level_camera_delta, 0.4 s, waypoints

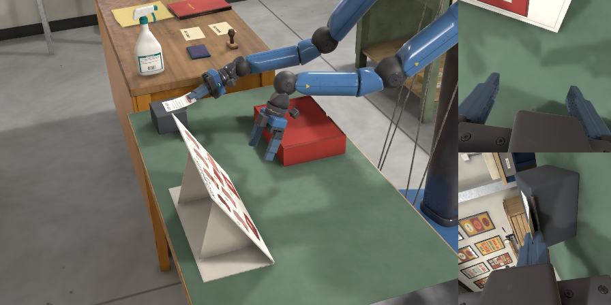R -196 1004 1884, -83 27 -49, 26 96 9, 0. L 40 1015 1535, -37 90 -24, -43 6 90, 94. Base. Camera 1094, -3 55 83, 100 6 0

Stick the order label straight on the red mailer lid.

R539448505500500500501 L503496506500501500500 B500500500
